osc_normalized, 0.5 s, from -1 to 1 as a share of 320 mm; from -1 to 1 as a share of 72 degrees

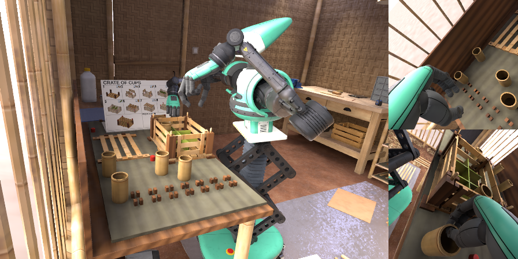R 392 -205 92, 0 2 -100, -3 100 2, 0, tips 16 44 123, 22 56 122, 4 56 126, -10 40 66, -21 39 60. L 385 406 335, 0 0 -100, -100 1 0, 24, tips 15 -27 125, 23 -67 125, 6 -66 125, -10 -40 66, -21 -39 59. Base. Camera 507 1180 512, -15 -93 -32, -99 14 8

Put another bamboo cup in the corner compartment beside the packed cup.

[-0.004, 0.008, 0.121, 0.000, 0.000, 0.007, 1.00, 0.000, 0.005, -0.004, 0.000, 0.000, 0.000, 0.000, -0.006, -0.002, 0.000, 0.000, 0.000, 0.000, 0.000, 0.000, 0.000, 0.000, 0.000, 0.000, 0.000, 0.000, 0.50, 0.000, 0.000, 0.000, 0.000, 0.000, 0.000, 0.000, 0.000, 0.000, 0.000, 0.000, 0.000, 0.000, 0.000, 0.000, 0.000, 0.000, 0.000]
